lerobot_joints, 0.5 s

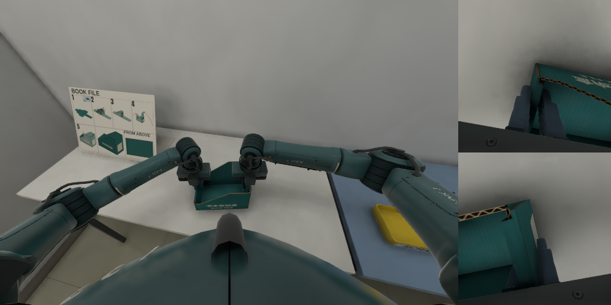R joints 66 26 -86 100 -116 86 72, 424 -66 79, 6 -1 -100, 4 -100 1, 8. L joints 46 29 -63 96 -127 94 58, 440 123 43, 1 -1 -100, 4 -100 1, 12. Torso joints 448. Base. Head 0 46. Camera 107 -1 578, 70 0 -71, 0 -100 0
{"right_j1.pos": 66.2, "right_j2.pos": 26.0, "right_j3.pos": -86.3, "right_j4.pos": 100.2, "right_j5.pos": -115.6, "right_j6.pos": 86.4, "right_j7.pos": 72.0, "right_grip.pos": 8, "left_j1.pos": 46.2, "left_j2.pos": 29.0, "left_j3.pos": -63.1, "left_j4.pos": 95.6, "left_j5.pos": -127.1, "left_j6.pos": 94.4, "left_j7.pos": 58.1, "left_grip.pos": 11, "t1.pos": 448.2, "forward.pos": 0.0, "left.pos": 0.0, "turn_left.pos": 0.0, "pan.pos": 0.1, "tilt.pos": 45.7}

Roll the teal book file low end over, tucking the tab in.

{"right_j1.pos": 66.4, "right_j2.pos": 24.2, "right_j3.pos": -87.2, "right_j4.pos": 97.2, "right_j5.pos": -113.9, "right_j6.pos": 88.8, "right_j7.pos": 71.1, "right_grip.pos": 5, "left_j1.pos": 45.9, "left_j2.pos": 28.7, "left_j3.pos": -63.6, "left_j4.pos": 94.1, "left_j5.pos": -127.4, "left_j6.pos": 93.6, "left_j7.pos": 57.3, "left_grip.pos": 6, "t1.pos": 447.3, "forward.pos": 0.0, "left.pos": 0.0, "turn_left.pos": 0.0, "pan.pos": 0.1, "tilt.pos": 45.7}
